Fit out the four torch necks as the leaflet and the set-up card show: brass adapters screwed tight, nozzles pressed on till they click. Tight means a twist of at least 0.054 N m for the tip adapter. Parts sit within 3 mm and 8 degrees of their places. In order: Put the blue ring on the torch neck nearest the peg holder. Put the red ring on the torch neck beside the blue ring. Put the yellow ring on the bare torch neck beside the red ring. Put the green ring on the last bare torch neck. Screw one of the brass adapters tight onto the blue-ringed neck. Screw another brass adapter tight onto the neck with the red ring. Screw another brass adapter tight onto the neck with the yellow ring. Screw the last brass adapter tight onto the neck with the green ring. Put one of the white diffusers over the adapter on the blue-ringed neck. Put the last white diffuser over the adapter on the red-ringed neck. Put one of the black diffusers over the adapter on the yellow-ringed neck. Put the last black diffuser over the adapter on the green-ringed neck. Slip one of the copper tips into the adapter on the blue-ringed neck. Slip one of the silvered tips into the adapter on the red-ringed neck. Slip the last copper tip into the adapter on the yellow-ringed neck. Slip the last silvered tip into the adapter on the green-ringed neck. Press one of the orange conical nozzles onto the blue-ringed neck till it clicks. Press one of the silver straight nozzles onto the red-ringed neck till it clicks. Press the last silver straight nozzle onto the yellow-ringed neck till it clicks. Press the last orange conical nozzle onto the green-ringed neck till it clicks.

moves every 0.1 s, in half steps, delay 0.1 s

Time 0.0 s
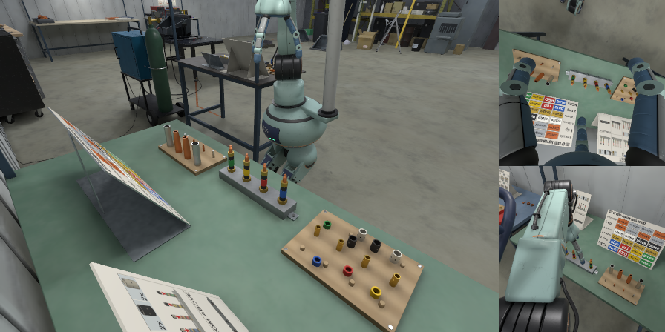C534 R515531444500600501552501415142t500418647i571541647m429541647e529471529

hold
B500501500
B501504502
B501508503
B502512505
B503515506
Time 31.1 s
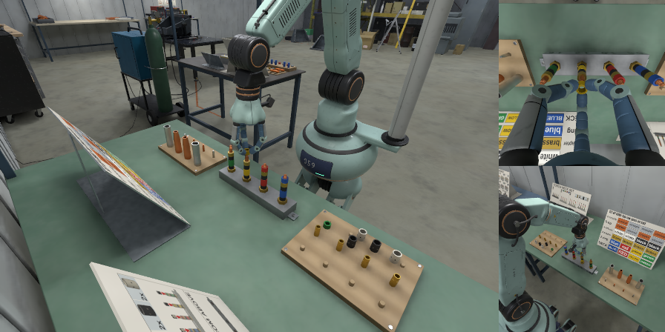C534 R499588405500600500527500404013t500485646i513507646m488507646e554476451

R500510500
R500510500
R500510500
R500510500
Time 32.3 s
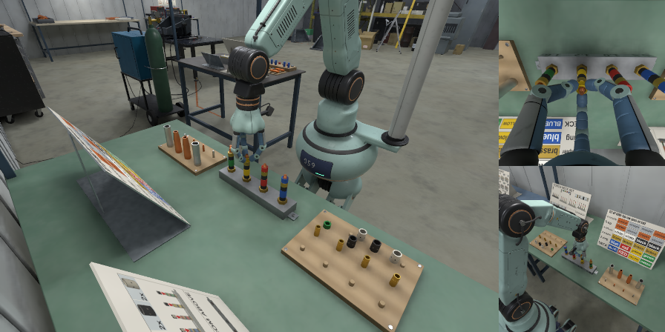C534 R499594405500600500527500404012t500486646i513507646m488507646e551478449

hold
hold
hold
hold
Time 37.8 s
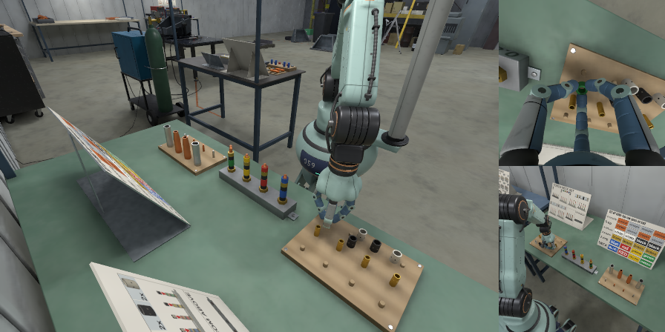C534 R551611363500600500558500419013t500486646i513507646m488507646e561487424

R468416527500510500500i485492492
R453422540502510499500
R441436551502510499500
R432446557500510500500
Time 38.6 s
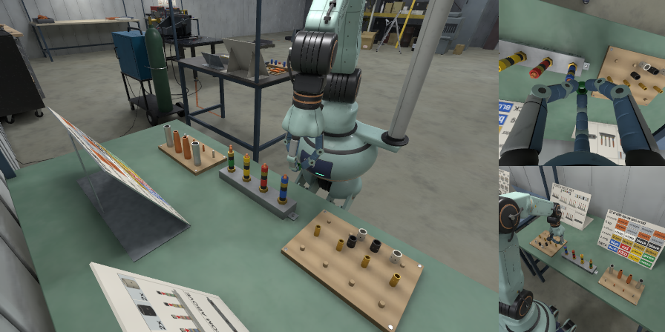C534 R529582382501600499546499411013t500486646i513507646m488507646e562475448

R421482568501512502500
R421486568501512502500
R419490569501510502500
R419496569501510502500
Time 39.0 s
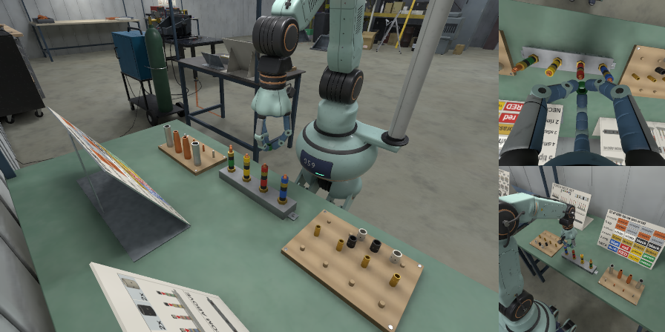C534 R512578397501600499538499408013t500486646i513507646m488507646e561473455

R417504570503510500500
R421514565503510500500m513491492
R431526555501510502500
R446536545502508503500
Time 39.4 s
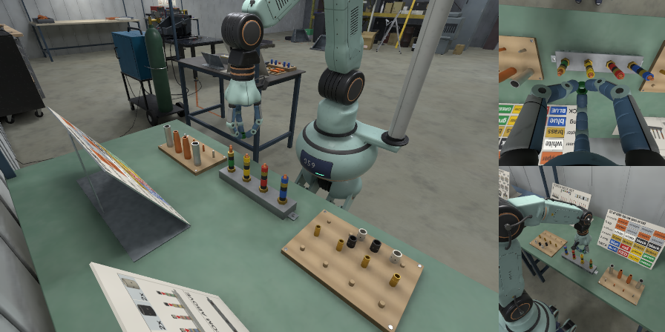C534 R494578412501600499531499405013t500486646i513507646m488507646e556474456

R471534525502506503500
R491528509
R498518501
R500508500
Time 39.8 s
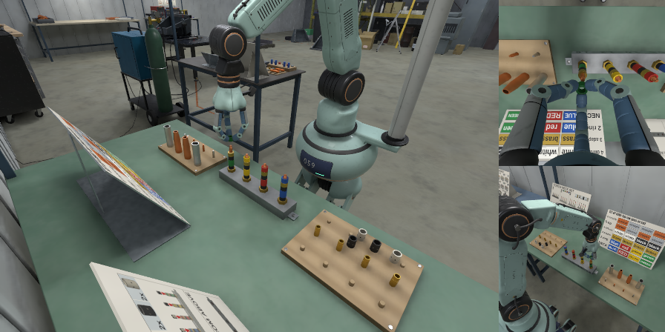C534 R487585418500600500527500404013t500486646i513507646m488507646e551476454

hold
hold
hold
R500502497
R500506497
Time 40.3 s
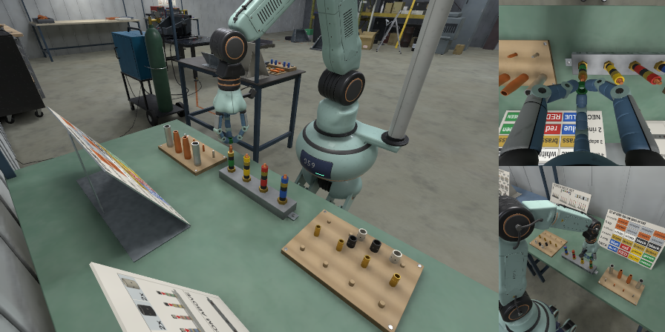C534 R487586418500600500527500404013t500486646i513507646m488507646e550476454

R500508497
R502510499
R500510500
R500510500
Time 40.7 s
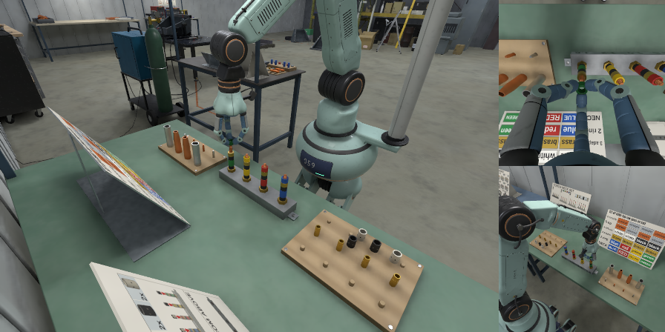C534 R487588417500600500527500404013t500486646i513507646m488507646e550477453

R500510500
R500510500
R501510502
R501510502
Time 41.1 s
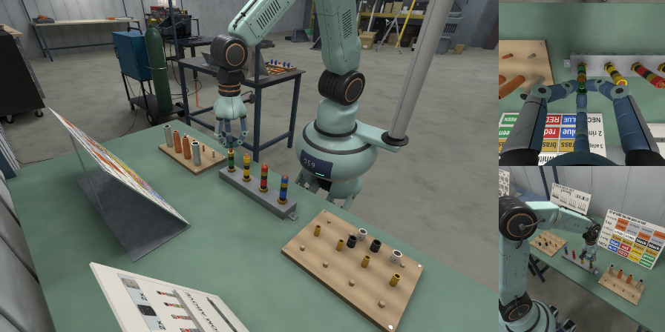C534 R487590417500600500527500404013t500486646i513507646m488507646e549477453

R500510500
R499510498
R500510500
R500510500
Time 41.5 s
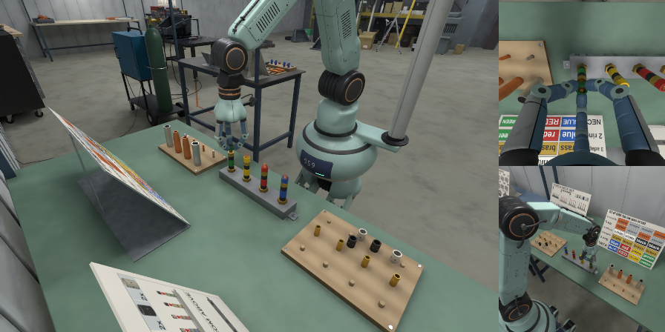C534 R487592417500600500527500404013t500486646i513507646m488507646e548478452

R500510500
R500510500
R500508500
hold
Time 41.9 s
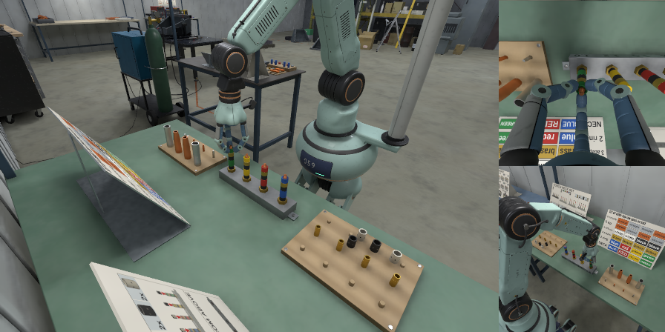C534 R487595418500600500527500404012t500486646i513507646m488507646e547479451

R500500500
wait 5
Rt500507497i492495496m508496496
R500500500t500501500i499499500m501500500
Rt500498500i502501500m498501500
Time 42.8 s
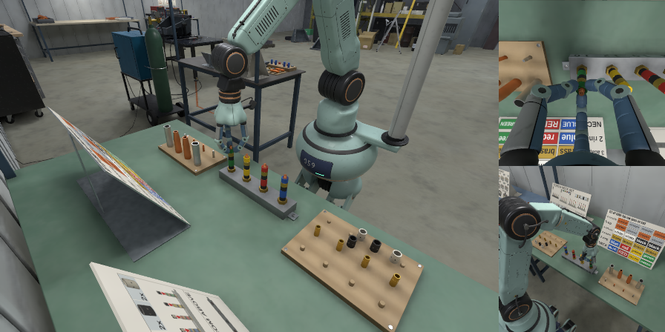C534 R487595418500600500527500404014t500485646i513507646m487507646e547479451

Rt500496500i503502500m497502500
Rt500496499i503502499m497502499
Rt500497500
Rt500498500i503502500m498501500
Rt500498501m498501501
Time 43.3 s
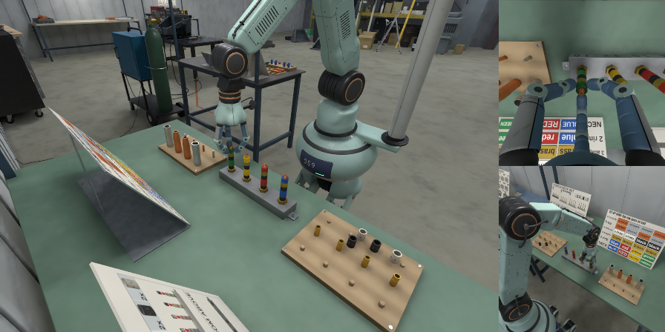C534 R487595417500600500527500404022t500481646i516509645m484509645e547479451

Ri502501501m498501501
Ri501501501
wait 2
R500478500
R502456499t500501500i499500500m501500500
R512446489t500504499i494497498m505497498
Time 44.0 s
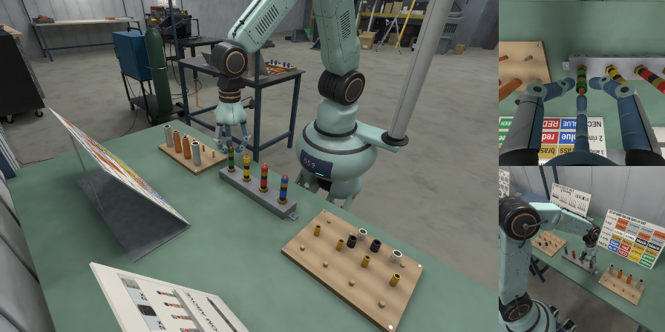C534 R487593417500600500527500404026t500479647i519511647m482510646e548478452

R523444474t500501500i499500500m501500500
R542456451t500505498i493496497m506497497
R559470432t500499501i501500501m499501501
R570484422499500498500
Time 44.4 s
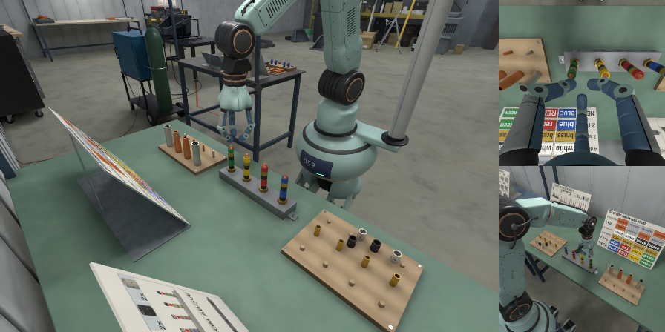C534 R492582412499600500527500404020t500482646i515509646m485509645e554475454

R571492421t500498501
R570500422
R570506422
R571510421
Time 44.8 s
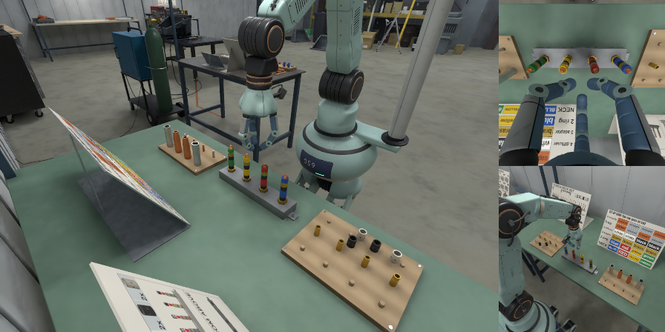C534 R507579395499600500527501404022t500481647i516509647m484510646e558475452

R570514422
R569520425
R569526425
R568532426
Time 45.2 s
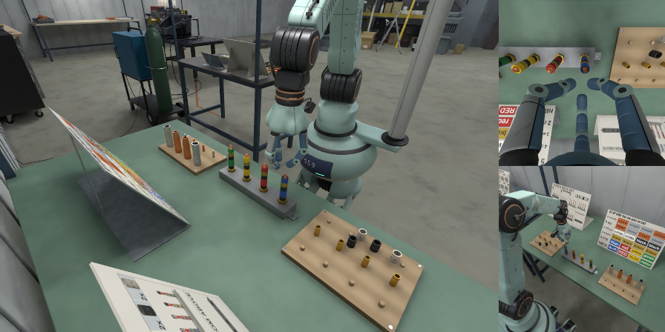C534 R523582378499600501527501404022t500481647i516509647m484510646e559477444

R564540428
R559554432
R552564442
R539572458
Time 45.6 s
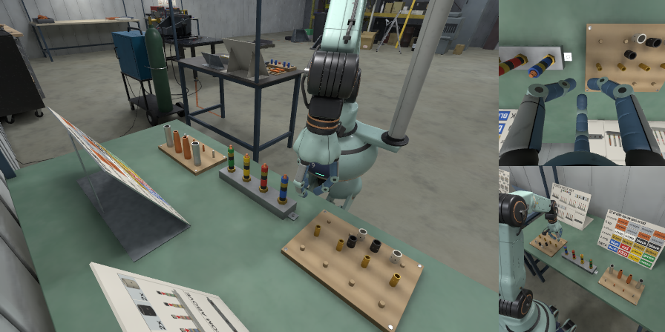C534 R537591362499600501527501404022t500481647i516509647m484510646e560482432

R523570474
R508554490
R502534499
R501518502
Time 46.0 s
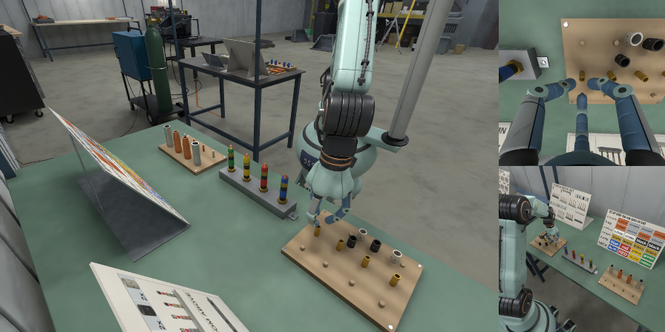C534 R543605355500600501527501404022t500481647i516509647m484510646e559489422

R500506500
hold
hold
hold
R500512500
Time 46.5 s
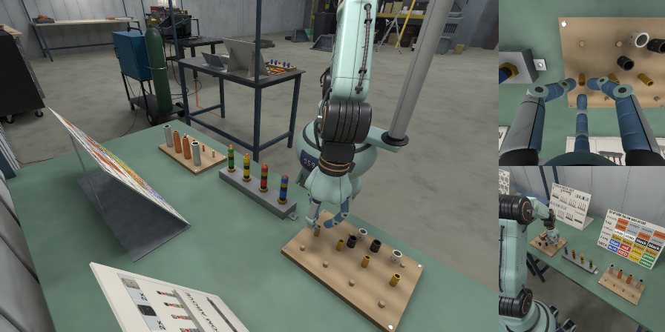C534 R543607356500600500527500404022t500481647i516509647m484510646e559490421

R500524503
R498528501
R500524500t500505500i495498500m504498500
R500516500499500498500
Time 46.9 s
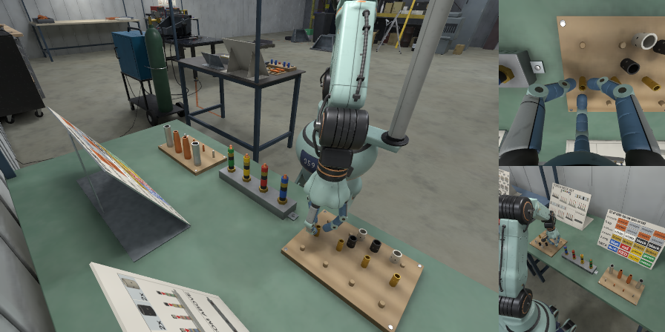C534 R543611356500600500527500404022t500481647i516509647m484510646e558491419

Rt500505500i495497500m504497500
Rt500505500i495497500m504497500
Rt500505500i495497500m504497500
Rt500500499i499499499m504498500
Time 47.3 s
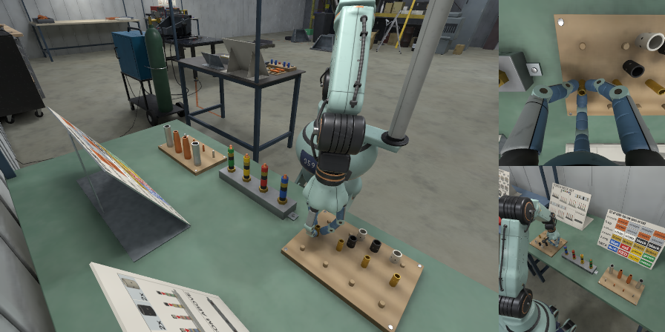C534 R543613356500600500527500404012t500486647i512507647m488507647e558492418

R500502500t500502499i497498498m501499499
Rt500506497i492495495m506497496
Rt500511496i487492493m510494494
R500490500t500509496i488493494m509495495
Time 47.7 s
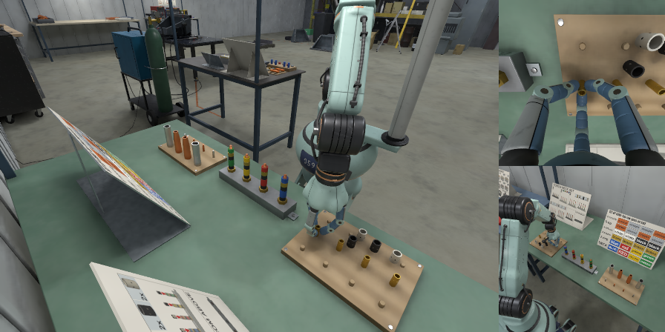C534 R543614356500600500527500404009t500487647i511507647m489506646e558492418

R500470500
R500450503m509495495
R496436508i490492494
R485430520
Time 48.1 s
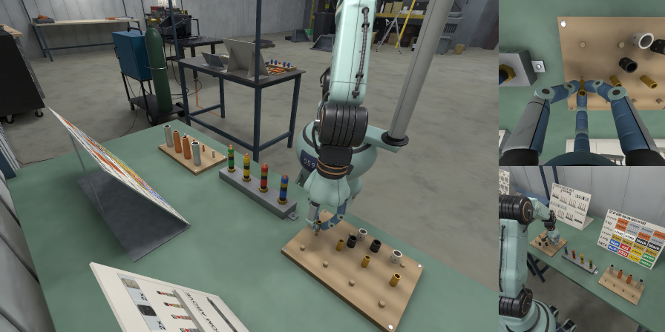C534 R543608356500600500527499404008t500488647i510507647m490506646e558490421

R470430538
R459430553
R455434561
R453442562t500510495i487491492m511494494
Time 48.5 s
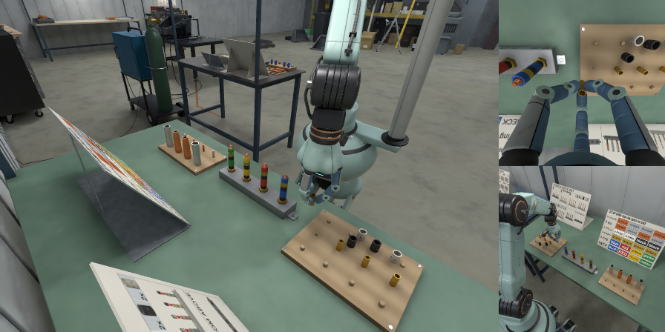C534 R537592364501600499527499404008t500488647i510507647m490506646e559482433

R454448564t500511494i486490491m512493493
R460466557m513493492
R465486544
R476504529t500509495i488491492m511494494
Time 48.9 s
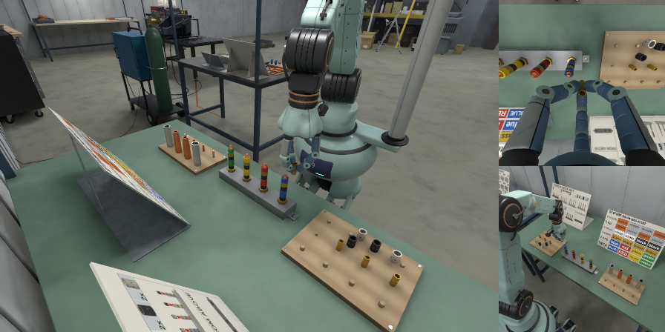C534 R527581377501600499527499404007t500489646i510507647m490506646e560476446

R489518512t500508497i490492494m508495496
R500518503
R500512500501500502500t500508496
R500504500
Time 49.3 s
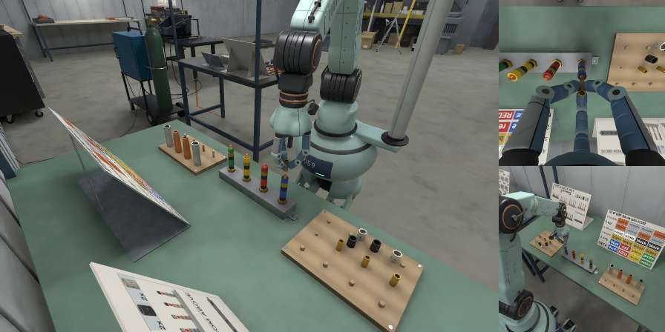C534 R524584381501600499527499404008t500488647i510506647m490506646e560476447

hold
hold
hold
R500502500
R500508500
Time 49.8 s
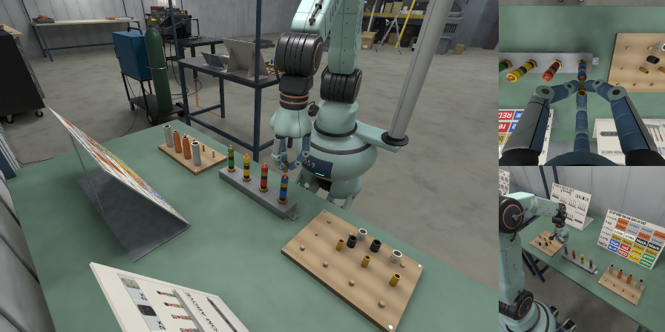C534 R524584381500600500527500404008t500488647i510506647m490506646e560476446

R500510500
R500510500
R500510500
R500510500
